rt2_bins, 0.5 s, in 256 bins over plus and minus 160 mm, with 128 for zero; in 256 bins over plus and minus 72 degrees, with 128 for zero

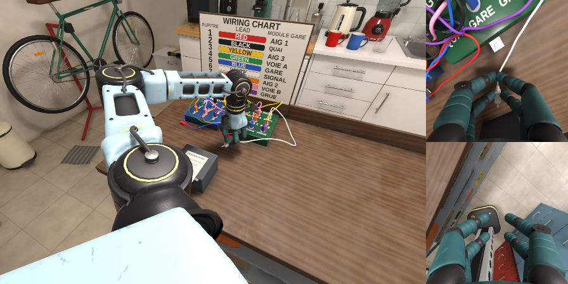R 396 -285 195, 0 0 -100, -23 -97 0, 25, tips 19 -20 131, 19 20 131, -19 20 131, -19 -20 131. L 362 524 49, 2 0 -100, 14 -99 0, 0, tips 19 3 129, 19 -7 131, -19 -10 131, -19 12 131. Base. Head 66 44. Camera 86 76 534, 29 66 -69, 92 -40 0

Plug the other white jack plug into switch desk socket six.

0 128 128 128 128 128 128 199 128 128 128 128 128 128 128 128 128 128 128 128 121 127 110 129 128 128 255 128 147 137 128 106 142 128 107 141 128 147 140 128 128 128 128 128
